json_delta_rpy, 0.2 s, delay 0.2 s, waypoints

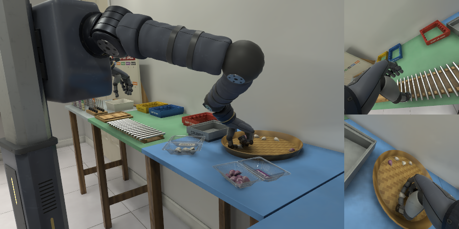R 469 -369 -1, 1 0 -100, 86 -50 1, 5, tips 17 32 106, 18 59 107, 6 44 74, -10 40 66, -21 39 59. L 420 220 185, 0 0 -100, -100 0 0, 60, tips 15 -10 124, 21 -84 125, 4 -84 125, -12 -85 122, -27 -87 109. Camera -387 -807 352, 73 65 -22, 66 -75 -5

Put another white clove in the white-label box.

{"right": {"position": {"x": -1.4, "y": 0.0, "z": 17.3}, "rotation": {"roll": -0.1, "pitch": 0.2, "yaw": 0.4}, "grip": 0.01, "thumb": {"thumb_x": 1.1, "thumb_y": 4.2, "thumb_z": -1.6}, "index": {"index_x": 0.1, "index_y": -3.1, "index_z": -1.7}, "middle": {"middle_x": 0.0, "middle_y": 0.1, "middle_z": -5.3}, "ring": {"ring_x": 0.0, "ring_y": 0.1, "ring_z": -5.2}, "little": {"little_x": 1.2, "little_y": 0.3, "little_z": -3.5}}, "left": {"position": {"x": 0.6, "y": -1.2, "z": 0.2}, "thumb": {"thumb_x": 0.1, "thumb_y": 0.3, "thumb_z": 0.0}, "index": {"index_x": 0.0, "index_y": -0.2, "index_z": 0.0}, "middle": {"middle_x": 0.0, "middle_y": 0.1, "middle_z": 0.0}, "ring": {"ring_x": 0.0, "ring_y": 0.2, "ring_z": 0.0}}}
